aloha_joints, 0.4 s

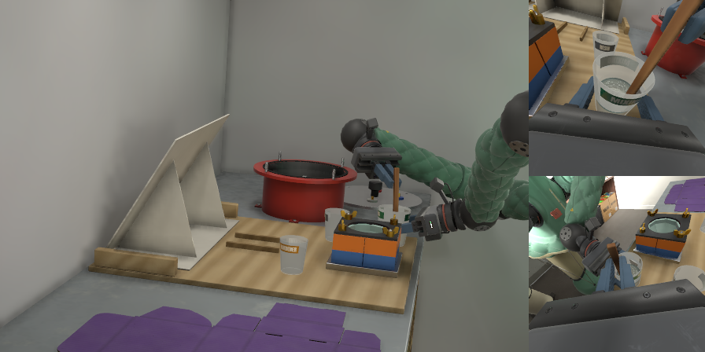R joints 24 76 -5 104 -31 94 -69, 588 -491 151, -18 91 -37, 98 19 1, 11. L joints 117 -15 -112 106 31 -72 -60, 600 -449 51, 82 -47 -32, -50 -87 0, 67. Torso joints 458. Base. Camera 1300 1447 576, -20 -96 -21, -98 19 7
[2.035, -0.264, -1.952, 1.852, 0.540, -1.256, -1.055, 0.61, 0.416, 1.319, -0.084, 1.815, -0.545, 1.634, -1.197, 0.10, 0.458, 0.000, 0.000, 0.000]

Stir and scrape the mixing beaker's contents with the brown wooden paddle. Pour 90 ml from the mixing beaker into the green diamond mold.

[2.036, -0.263, -1.952, 1.853, 0.539, -1.257, -1.054, 0.58, 0.314, 1.360, -0.013, 1.889, -0.521, 1.575, -1.208, 0.00, 0.458, 0.000, 0.000, 0.000]
